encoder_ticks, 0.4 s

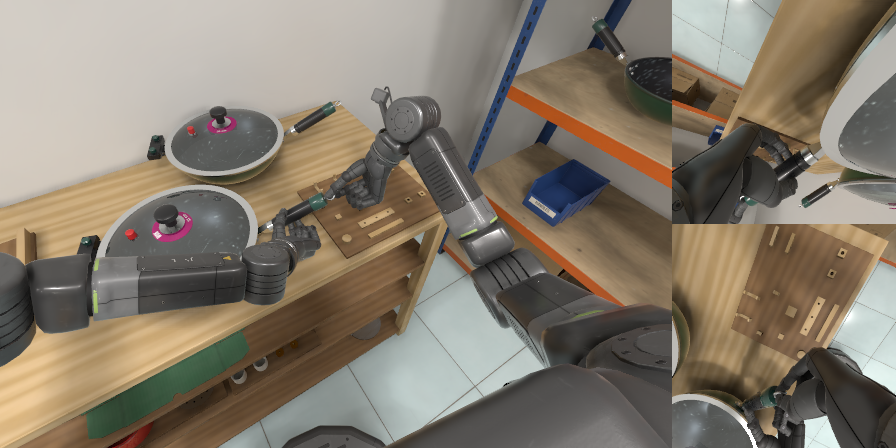R joints 34 27 -10 92 56 -104 114, 511 -202 154, 15 88 -45, 9 -46 -88, 0, tips 13 41 123, 17 50 125, 7 44 66, -10 42 59, -21 41 53. L joints 75 8 -112 92 8 -51 -53, 520 -110 106, 97 -25 -2, 13 44 89, 24, tips 15 -27 124, 24 -66 125, 7 -66 125, -10 -43 55, -22 -42 51. Torso joints 385. Base. Head -22 50. Camera 64 -31 633, 59 -24 -77, -38 -93 0
2433,2351,1933,3098,2682,870,3347,0,13,41,123,17,50,125,7,44,66,-10,42,59,-21,41,53,2904,2136,770,3094,2143,1473,1447,24,15,-27,124,24,-66,125,7,-66,125,-10,-43,55,-22,-42,51,385,0,0,2048,1797,2616

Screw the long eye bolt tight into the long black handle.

2574,2397,1780,2915,2890,799,3634,0,16,50,120,18,42,122,7,45,64,-10,43,56,-21,42,51,2906,2137,771,3099,2144,1470,1447,9,17,-42,120,23,-60,124,6,-55,121,-10,-43,56,-21,-42,51,383,0,0,2048,1797,2616
